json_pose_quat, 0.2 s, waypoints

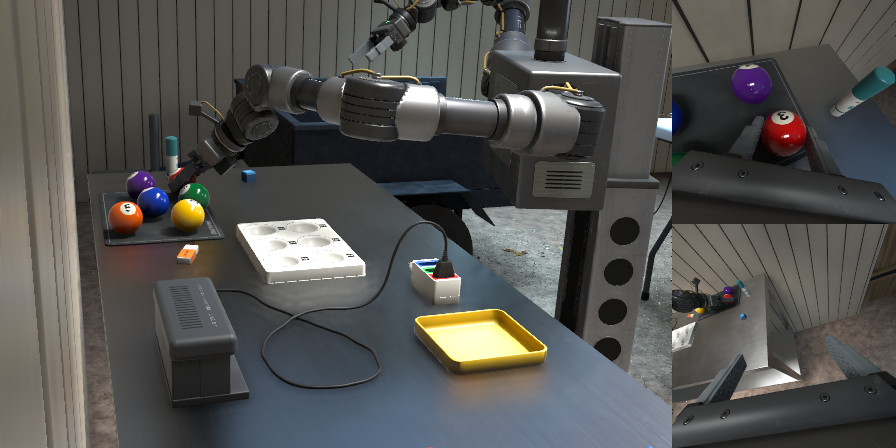R 413 -352 232, 71 34 -61, 30 -94 -17, 110. L 785 124 35, 69 -21 -69, -29 -96 0, 56. Base. Camera 530 1714 470, -3 -95 -31, -100 2 3
{"right": {"position": [0.413, -0.352, 0.232], "rotation": [0.144, -0.892, -0.103, -0.417], "gripper": 0.110}, "left": {"position": [0.785, 0.124, 0.035], "rotation": [0.058, 0.910, -0.134, 0.387], "gripper": 0.056}, "base": [0.000, 0.000, 0.000]}

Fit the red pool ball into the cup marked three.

{"left": {"position": [0.784, 0.125, 0.038], "gripper": 0.046}}
